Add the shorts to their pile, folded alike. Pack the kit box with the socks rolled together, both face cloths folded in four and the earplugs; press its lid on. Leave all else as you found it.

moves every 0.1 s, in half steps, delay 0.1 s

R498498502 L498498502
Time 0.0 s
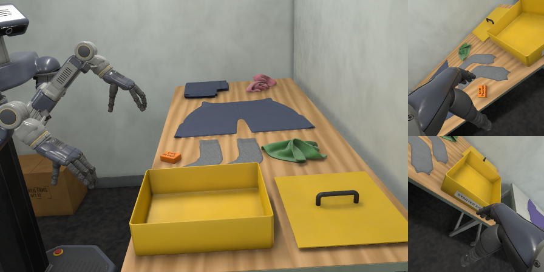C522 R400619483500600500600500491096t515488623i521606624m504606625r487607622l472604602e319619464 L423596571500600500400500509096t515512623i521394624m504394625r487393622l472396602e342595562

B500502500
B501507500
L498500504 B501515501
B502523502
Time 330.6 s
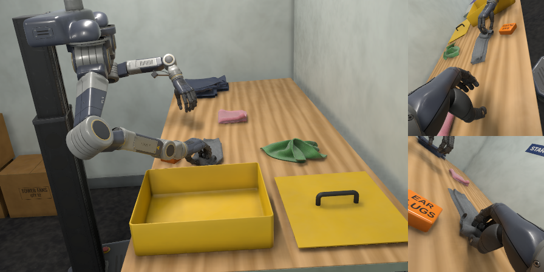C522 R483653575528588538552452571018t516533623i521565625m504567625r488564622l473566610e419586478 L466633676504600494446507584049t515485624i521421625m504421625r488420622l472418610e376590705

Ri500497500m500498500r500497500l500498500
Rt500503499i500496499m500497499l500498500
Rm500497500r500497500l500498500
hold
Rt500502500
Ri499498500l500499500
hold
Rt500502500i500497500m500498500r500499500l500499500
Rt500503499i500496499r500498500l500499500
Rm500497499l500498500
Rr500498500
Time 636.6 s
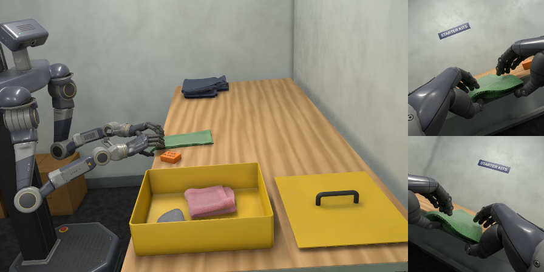C522 R436657618564560548565424509053t515513624i521580625m504583625r487581622l473582609e324670552 L433657640570560463434575498025t516468622i521429625m504425624r487425621l473423609e310675677

R492494500t500504500i500495500m500495500r500495500l500496500 L492494500r500505500
R492494500t500504500i500496500m500495500r500495500l500496500 L492492500t499504501i500499500m500501501r500502500l500502500
R492494500t500504500i500495500m500495500r500494500l500496500 L492492500t499507502i500499501m500502501r500499500l500499500
R492492500t500504500i500496500m500495500l500496500 L492492502t500500501i500501501m500499501r500502500l500502500
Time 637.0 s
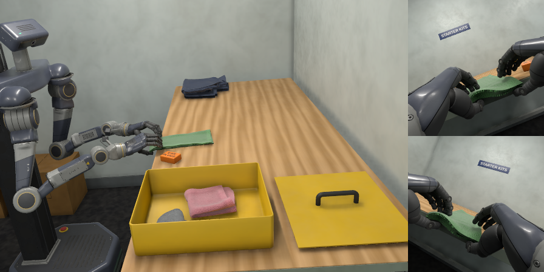C522 R434656618564560548565424509042t515518624i521574625m504577625r487575622l473577609e323670552 L432656640570560463434575498027t516471623i521430625m504428625r487431621l473429609e309675676

R492492498t500504500i500497500m500495500l500497500 L492494502t501491498i500505499m500501499
Rt500501500i500499500m499500500r500496500l500495500 Lt501487497i500507498m500502499r500504500l500503500
Rt500507499i500496500m500499500r500495500l500495500 L498498500t500493499i500504500l500502500
R498500502t500502500i500499500r500497500l500497500 Lt499501501i500500501l500502500
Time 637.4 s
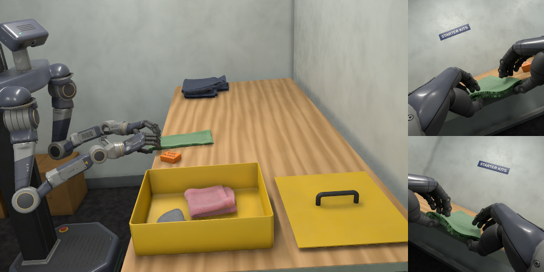C522 R433655618564560548565424509035t515522624i521571625m504573625r487570622l473571609e322670551 L431655641570560463434575498016t516464622i521435624m504430624r487433621l473431609e308674675

Rt500509498i500496499m500496499r500497500l500498500 Lt499514502i500494501m500499501r500495500l500496500
Rt500498500i500502500m500498500r500503500l500503500 Lt499513502m500499501
hold
hold
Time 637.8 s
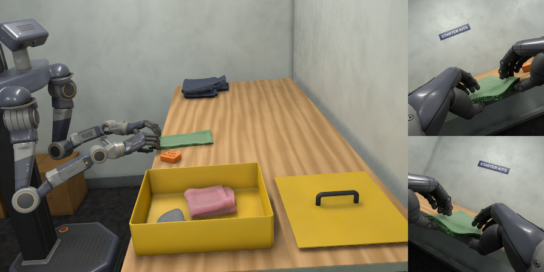C522 R433655618564560548565424509028t515526623i521569625m504570625r487568622l473571609e322670551 L431655640570561463434575498030t515475624i521430625m504430625r487430621l472428609e308674675

hold
Rt500501500i500498500m500498500r500498500l500498500 L496500500t500498500i500501500m500502500r500502500l500502500
R496500500t500502500i500499500m500499500r500495500l500495500 L494500500t501496499m500501500r500505500l500505500
R494500500t500508499i500496500m500498500 L494500500t501490498i500503499m500501499
R494500500t500503500i500496500m500495500r500496500l500496500 L494500500t500496500i500504500m500505500r500505500l500505500
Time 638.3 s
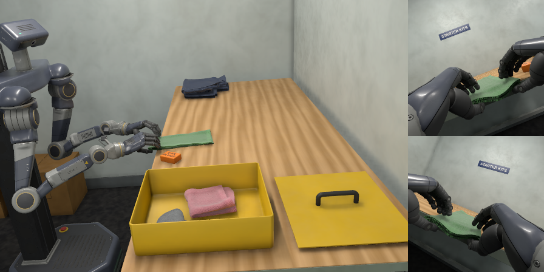C522 R433655618564560548565425509030t515524624i521569625m504569625r487568622l473570609e322670551 L431655640570561463434575498029t515475624i521431625m504431625r487431621l472430609e308674675

R494500500t500502501i500496500 Lm500504501
R494500500t500501501i500496500m500495500r500496500l500496500 L496500500t500500501m500504501r500505500l500504500
R494500500t500503500i500496500m500495500 L494500502t500498500i500503500m500505500
Rt500505500i500496500m500495500r500495500l500495500 L494500502t500497500i500504500m500506499r500505500l500504500
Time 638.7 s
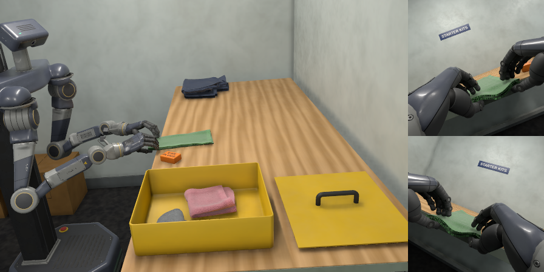C522 R432655618564560548565424509021t515528624i521564625m504564625r487564622l472566609e321670551 L430655640570561463434575498021t515471624i521434625m504435626r487437621l472435609e307674675

R496500500i500495500m500496500 L494500500t500497500
R494500500t500504500 Lt500497500i500504500m500503500
Rt500504499r500495500l500495500 L496500500t500497500i500504500
Rt501510497i500495499m500496499r500495500l500495500 Li500501500r500503500l500503500
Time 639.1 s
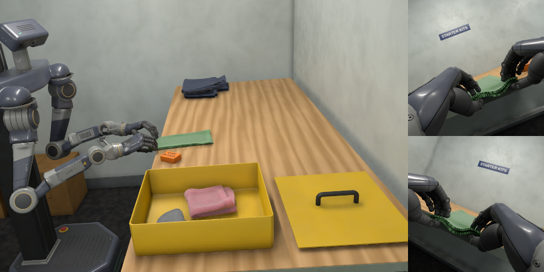C522 R431655618564560548565424509011t515533624i521559625m504560626r487559622l472561609e320670551 L429655640570560463434575498013t515467624i521439625m504441625r487441621l472439609e306674674

Rt501516495i499492497m500494498 Lt500491498i500504499m500503499r500504500l500504500
Rt501514495m500494498r500498499l500498500 Lt501485495i500507498m500505498r500504500l500504500
Ri499493497r500498500l500498500 Lt501485494i500507497m500505498
Rt501512496m500494498 Li500507498r500502500l500502500
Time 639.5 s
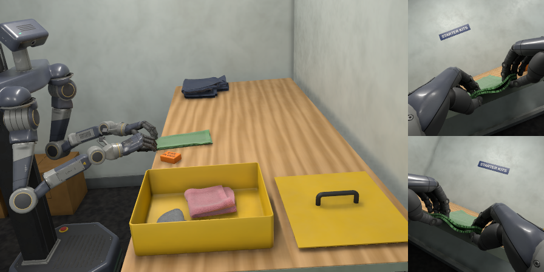C522 R431655618564560548565424509003t516539623i521557625m504558625r487554622l472556609e320670551 L429656640570560463434575498003t516461623i521442625m504443625r487445622l472443609e306674674

Rr500499500 Lt501488496
Lt501489496
Rt501513495i500492497r500499500l500499500 Lt501488496m500504499
Lm500505499r500501500l501501500
hold
Lt501487495i499508497l500501500
Lm501505498r500501500l500501500
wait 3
Le505504514
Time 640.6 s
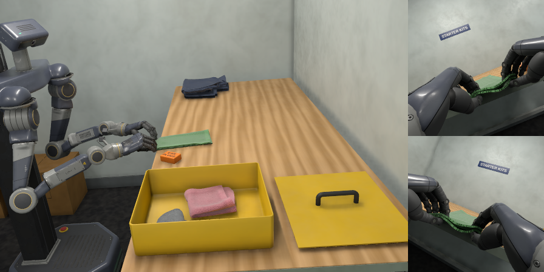C522 R431655618564560548565424509003t515540623i521557625m503558626r487552622l472553609e320670551 L429656640570560463434575498002t516460623i521442625m504444625r487448622l473446609e306674674

L498500502e507506524
Le507504524
Le509504521
R502492500500500504500 L502490498500502504500
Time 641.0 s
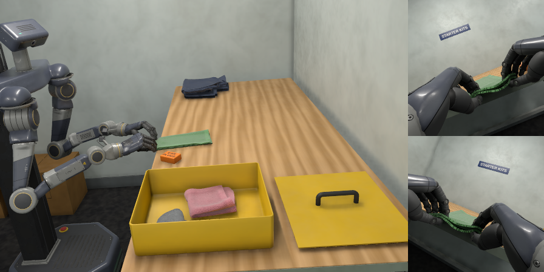C522 R431655618564560548565424509003t515540623i521557625m503558626r487552622l472553609e320670551 L429656640570560463434575498002t516460623i521442625m504444625r487448622l473446609e307674678

R504482500499500510500e520502505 L504478500501500510500
R504474502499500514500e532500504 L506472504499498514500
R506470502499500514500e542496498 L508470506499500516500e583506579
R508468500497500516500m501495498 L508472506501500516500e599496590
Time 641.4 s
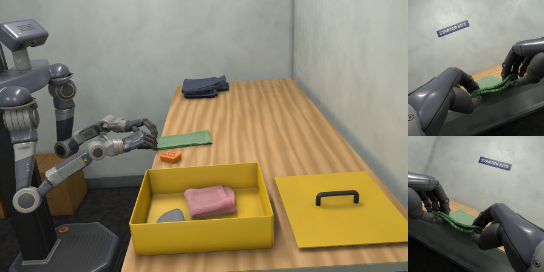C522 R432652618559565548570429509002t515540623i521557625m503557625r487552622l472553609e324670551 L430652640566565462430571498002t516460623i521442625m504444625r487448622l473446609e315676685

R510468499497500516500 L510468503499500516500e607484580
R512470499497500516500 L512470503499500518500e604476564
R514472499497500518500i500491497 L514470503499500518500
R514472499499502518500m500495498 L516472503501500518500
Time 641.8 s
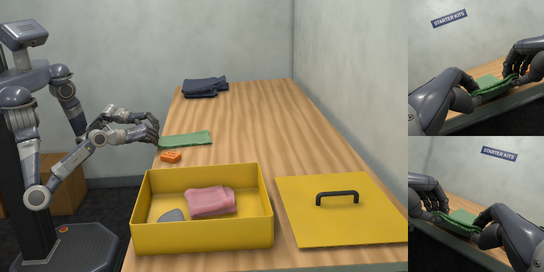C522 R434646618551573546578439511002t516539623i521557625m504557625r487552622l472553609e337666547 L432646641557573462421561498002t516460623i521442625m504444625r487448622l473446609e337674703

R516474499499502518500 L518474503501500520500
R518476499497500518500r500499500 L518476505499500520500
R520476499497500516500 L518478505499500518500
R522478499497500516500 L520480505501500516500
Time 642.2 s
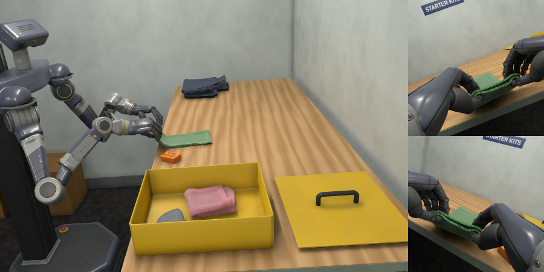C522 R438641618540580545586451512002t516539623i521556625m504556625r487551622l472553609e352658542 L436641641546580462413549498002t516460623i521443625m504445625r487448622l473446609e355666709

R522482499497500516500 L520482505501500516500
R520484499499500514500 L520486505501498516500
R518486499499500512500 L520486505499498514500
R512490499498500508500 L512490505498500508500
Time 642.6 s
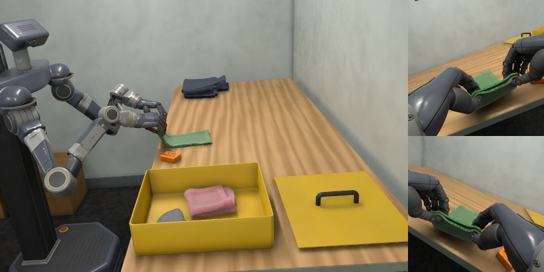C522 R442637618529585544592462513002t516539623i522556625m504556625r487551622l472553609e363649541 L440637642536585462407538498001t516460623i521443625m504445625r487448622l473446609e367658710

hold
R500500498t501514495
hold
Rm500495498l500499500 L500502502
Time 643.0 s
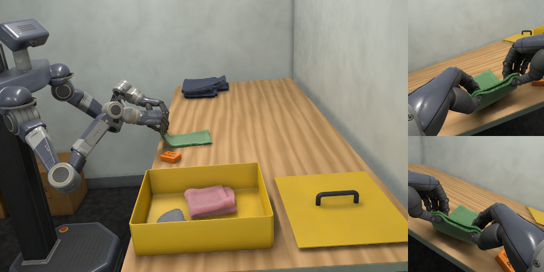C522 R444636618526586544593465513002t516539623i522556625m504556625r487551622l472553609e366646541 L442636642532586461406534498001t516460623i521443625m504445625r487448622l473446609e370655710

B505500500
B517501500
B530503500
B540504499
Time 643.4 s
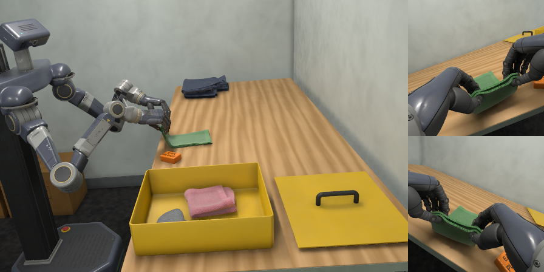C522 R448635618527586544593465513002t516539623i522556625m504555625r487551622l472552609e369646541 L446635642533586461406535498001t516460623i521443625m504445625r487448622l473446609e373655710

B543504499
B540503500
B530502500
B516501500
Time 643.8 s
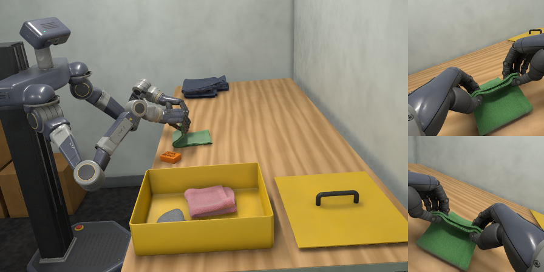C522 R468636620526586543593466513002t516539623i522556625m503555625r487551622l472552609e387646542 L466636643532586461406534498001t516460623i521443625m504445625r487448622l473446609e391655711

hold
hold
hold
hold
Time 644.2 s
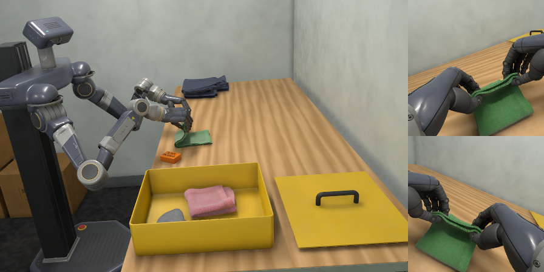C522 R468635620527586544593465513002t516539623i522556625m503555625r487551622l472552609e391646542 L466635643533586461406535498001t516460623i521443625m504445625r487448622l473446609e395655711

hold
hold
hold
hold
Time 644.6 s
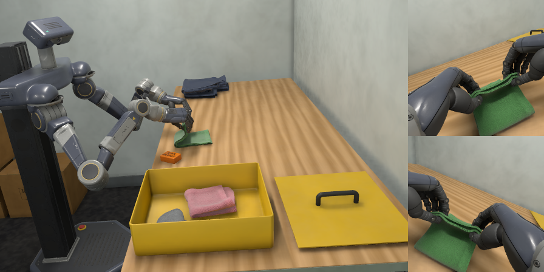C522 R469636620526586544593465513002t516539623i522556625m503555625r487551622l472552609e391646542 L467636643532586461406534498001t516460623i521443625m504445625r487448622l473446609e395655711

R508502502498500506500 L508502502500500506500
R518504501499500512500 L518504503501500512500
R522508501499500516500 L522508505501500516500
R522508501497500516500 L522508505499500518500
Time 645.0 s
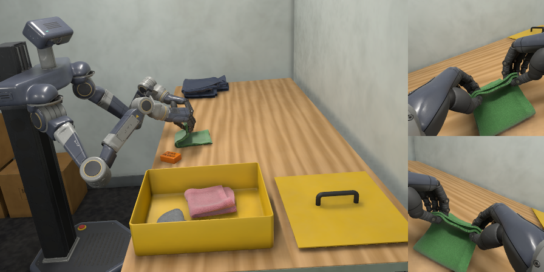C522 R471637620521588543595471513002t516539623i522556625m503555625r487551622l472552609e394643543 L469637644527588461404528498001t516460623i521443625m504445625r487448622l473446609e397653711

R522506501497502516500 L522506505499500518500
R522508501497502518500 L522508505501500518500
R522510501497500520500 L522510505501498518500
R522510501497500520500 L522510507499498520500
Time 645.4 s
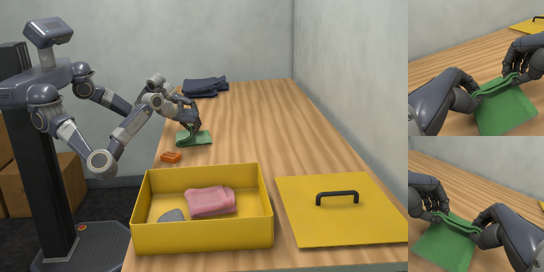C522 R476639621508591541598485513002t516539624i522556625m504555625r487551622l472552609e400638545 L474639644514591461401515498001t516460623i521443625m504445625r487448622l473446609e402648710

R522510501497500518500 L522510507499500520500
R520512501495500520500 L520512505499500520500
R520514499495500520500 L520514505501500520500
R518514499497502520500 L518514505501500520500
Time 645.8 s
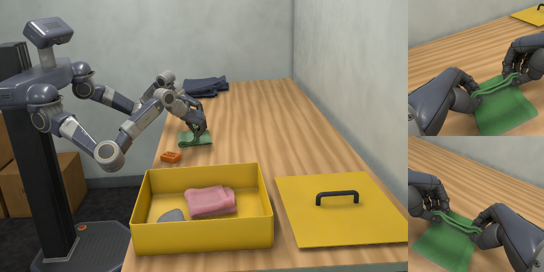C522 R481641621494592539599501514002t516539624i521556625m504555625r487551622l472552609e406632549 L479641645500592460400499498001t516460623i521443625m504445625r487448622l473446609e407643708

R518514499497502518500 L516514505499498520500
R516514497497500518500 L516514503499498518500
R514516497497500518500 L516516503501500518500
R514516497497500516500 L514516503501500518500
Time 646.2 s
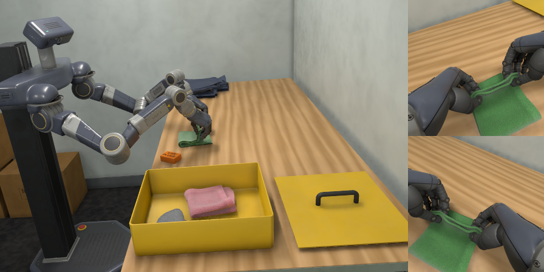C522 R484645621480591537598516513002t516538624i522556625m504555625r487551622l472552609e411627554 L482645645486591460401484497001t516460623i521443625m504445625r487448622l473446609e411638705

R512514499497500516500 L512514505501500516500
R510514499497500514500 L508514504501500512500
L504508504500500508500
hold
